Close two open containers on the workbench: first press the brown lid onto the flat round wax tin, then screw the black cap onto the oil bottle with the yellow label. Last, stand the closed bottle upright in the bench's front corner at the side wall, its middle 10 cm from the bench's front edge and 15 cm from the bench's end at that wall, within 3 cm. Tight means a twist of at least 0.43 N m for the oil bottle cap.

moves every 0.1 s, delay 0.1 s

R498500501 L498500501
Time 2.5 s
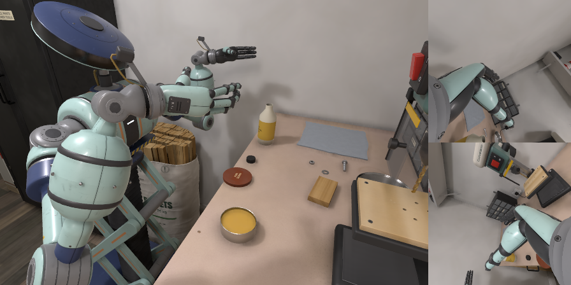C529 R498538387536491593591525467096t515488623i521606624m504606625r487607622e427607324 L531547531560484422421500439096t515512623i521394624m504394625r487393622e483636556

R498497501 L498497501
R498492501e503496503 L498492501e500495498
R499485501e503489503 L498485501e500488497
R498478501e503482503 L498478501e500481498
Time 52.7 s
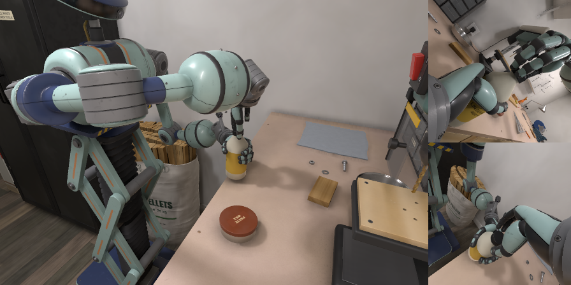C529 R518587425501600505497495600046t515516625i524578626m507578625r490540566e457531349 L515602418468489406405501532035t515479623i521424624m504433624r487430621e446637520

hold
hold
R498499501500480499500
R498499501499461498500
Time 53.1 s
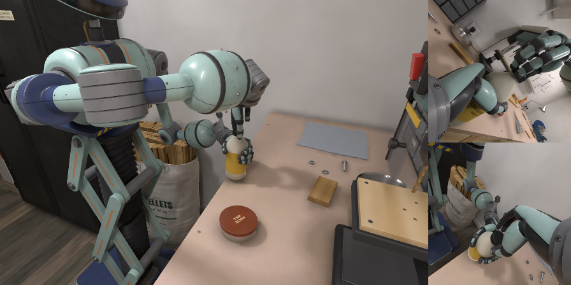C529 R518587425502600505487495599046t515516625i524578626m507578625r490540566e458533351 L515602418468489406405501532035t515479623i521424624m504433624r487430621e446637520

R498500502499452499500 Lm501500501
R498499502499455499500 L499499501
R497499502500471499500 Lm500503499
R496499501500489500500
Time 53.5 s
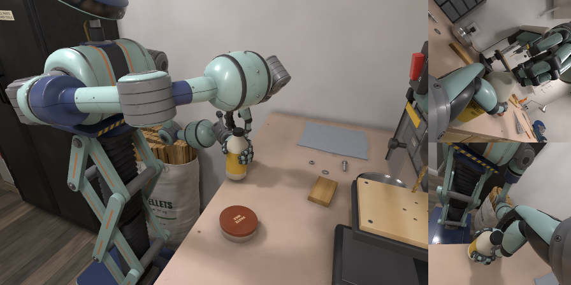C529 R519587426501600506434496575046t515516625i524578626m507578625r490540566e467538364 L515602418468489406405501532035t515479623i521424624m504433624r487430621e445637520

hold
hold
hold
hold
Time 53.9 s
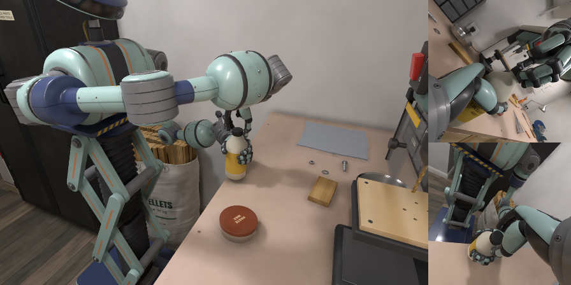C529 R518587425501600506433496574046t515516625i524578626m507578625r490540566e467538365 L515602418468489406405501532035t515479623i521424624m504434624r487430621e445637520

hold
R498499501
hold
hold
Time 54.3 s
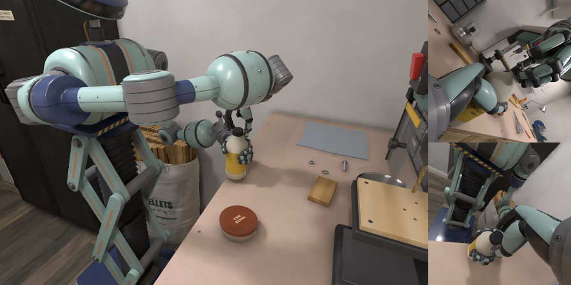C529 R518587425501600506433496575046t515516625i524578626m507578625r490540566e467538366 L515602418468489406405501532035t515479623i521424624m504434624r487430621e445637520

hold
R498499500498499500500t500502500i500498500m500499500
R497499498497499501500t500505500i500494500m500495500
Rt500509500i500491500m500492500
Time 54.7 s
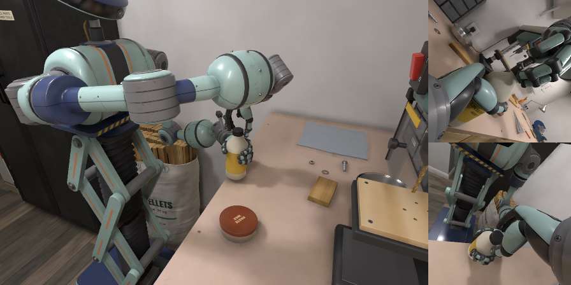C529 R518587425500600504433497574043t515518625i524576626m507576625r490540566e468537366 L515602418468489406405501532035t515479623i521424624m504434624r487430621e445637520

Rt500511500i500489500m500490500
Rt500511500i500489500m500489500
Rt500502500i500498500
Rt501511497i499494498m500497498r500500499
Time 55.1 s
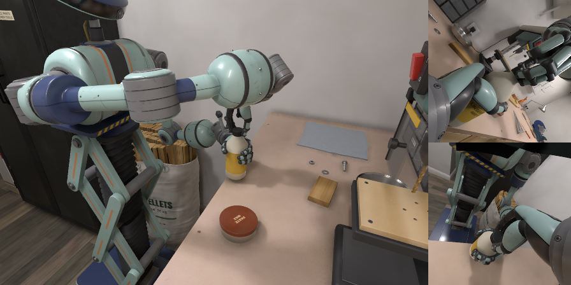C529 R518587425500600504433497574029t515524625i524567627m507567626r490540566e468537366 L515602418468489406405501532035t515479623i521424624m504434624r487430621e445637520

Rt503524492i498489496m499493496r500500497 Lt502477495r499502500
Rt503528490i498487495m499491495
Rm499490496r500500497
Rt503527490i498483495m500487495r500500497
